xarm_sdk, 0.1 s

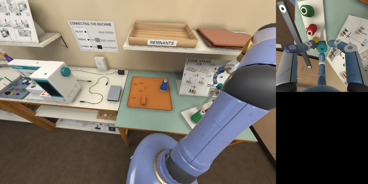R 443 -261 1083, -1 0 -100, 98 -20 -1, 38, tips 0 -27 147, 23 13 146, -23 13 147. Base. Camera 17 160 1469, 64 7 -77, 11 -99 0
arm.set_servo_cartesian([443.2, -260.8, 1083.0, -179.7, -0.1, 78.7])
arm.set_gripper_position(227)
arm.move_thumb(0.0, -27.3, 146.8)
arm.move_index(23.1, 13.3, 146.4)
arm.move_middle(-23.4, 13.3, 146.6)
base.move(0.0, 0.0, 0.0)

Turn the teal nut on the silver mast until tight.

arm.set_servo_cartesian([443.2, -260.8, 1083.1, -179.7, -0.1, 72.2])
arm.set_gripper_position(170)
arm.move_thumb(0.0, -21.4, 146.8)
arm.move_index(19.1, 11.3, 146.4)
arm.move_middle(-19.9, 11.8, 146.6)
base.move(-0.2, -0.1, 0.0)
